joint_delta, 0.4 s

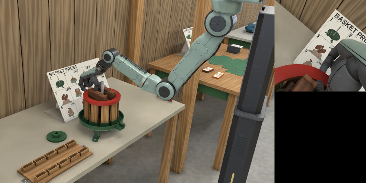R joints 1 23 91 1 -79 4, 717 10 191, -3 6 -100, 100 -8 -4, 9, tips 22 35 130, 24 72 131, 8 54 76, -14 51 67. Torso joints 748. Base. Camera -120 1359 930, 34 -84 -41, -91 -41 8

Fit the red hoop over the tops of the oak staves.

R501496483501518499491t503522487i505478487m500499501r500500500 B500500500
